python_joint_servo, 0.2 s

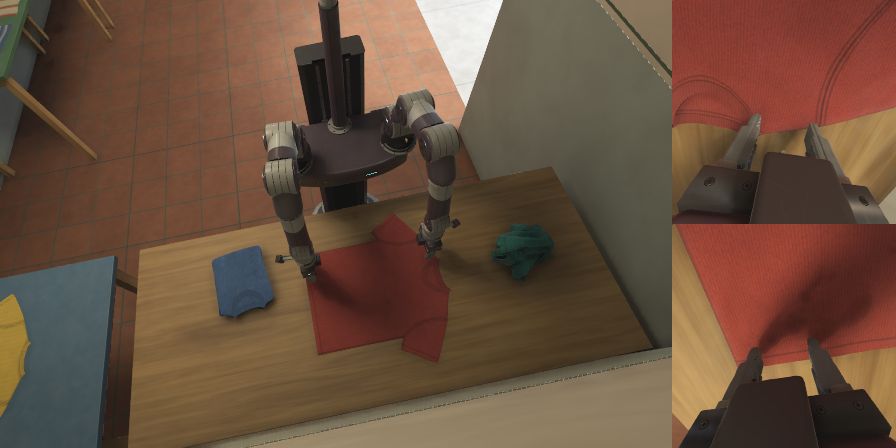R joints 5 35 29 104 0 12 -94, 400 -216 830, 0 0 -100, 100 -1 0, 60. L joints 4 32 34 99 0 15 -94, 410 213 835, 0 0 -100, -100 0 0, 59. Torso joints 718. Base. Camera 845 -120 2073, -44 2 -90, 20 98 -7
right.servo_j([0.081, 0.611, 0.500, 1.816, 0.004, 0.217, -1.648])
right.gripper.move(0.060)
left.servo_j([0.068, 0.559, 0.585, 1.729, 0.002, 0.267, -1.643])
left.gripper.move(0.059)
torso.move(0.718)
base.move(0.000, 0.000, 0.000)

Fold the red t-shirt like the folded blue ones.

right.servo_j([0.085, 0.629, 0.504, 1.803, 0.005, 0.208, -1.652])
left.servo_j([0.066, 0.575, 0.590, 1.719, 0.002, 0.255, -1.641])
